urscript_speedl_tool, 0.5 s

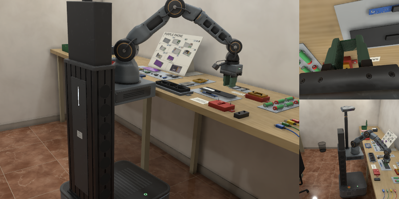R 415 336 1420, 1 100 0, -61 0 80, 26. Base. Camera 422, 1 29 96, 100 -4 0

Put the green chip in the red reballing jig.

speedl(in_tool([0.201, -0.099, 0.007, 0.00, 0.00, 0.02]), a=5)
rq_move(190)
set_base([0.000, 0.000, 0.000])
